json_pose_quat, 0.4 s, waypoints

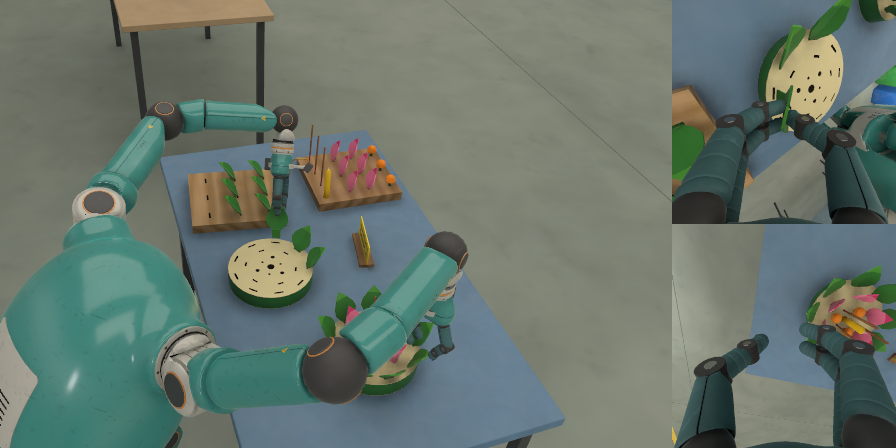R 458 -401 1027, 0 -1 -100, 0 100 -1, 34, tips 0 -26 146, 12 25 147, -12 25 147. L 545 219 886, -34 -41 -85, -56 -64 53, 0, tips 0 8 144, 12 -6 146, -12 -6 146. Base. Camera -245 -919 2024, 50 57 -65, 79 -61 8
{"right": {"position": [0.458, -0.401, 1.027], "rotation": [0.001, -0.001, -1.000, 0.003], "gripper": 0.034, "thumb": [0.000, -0.026, 0.146], "index": [0.012, 0.025, 0.147], "middle": [-0.012, 0.025, 0.147]}, "left": {"position": [0.545, 0.219, 0.886], "rotation": [0.261, 0.901, -0.335, -0.090], "gripper": 0.000, "thumb": [0.000, 0.008, 0.144], "index": [0.012, -0.006, 0.146], "middle": [-0.012, -0.006, 0.146]}, "base": [0.000, 0.000, 0.000]}

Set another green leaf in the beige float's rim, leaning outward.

{"right": {"rotation": [0.000, 0.000, -1.000, 0.000], "gripper": 0.033, "index": [0.012, 0.025, 0.146], "middle": [-0.012, 0.025, 0.146]}, "left": {"position": [0.546, 0.221, 0.876], "rotation": [0.261, 0.901, -0.334, -0.090], "thumb": [0.000, 0.000, 0.141], "index": [0.012, 0.000, 0.143], "middle": [-0.012, 0.000, 0.143]}, "base": [0.000, 0.001, 0.000]}
